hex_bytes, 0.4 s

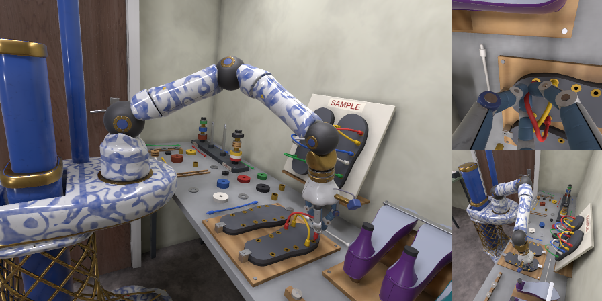R 288 366 582, 22 97 10, -97 22 -3, 0, tips 0 -6 148, 9 6 148, -7 2 147. Base. Camera 451, 3 29 96, 100 -9 0

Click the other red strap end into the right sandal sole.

7DD8338777F37E4806977800800800800800800800800800800800800
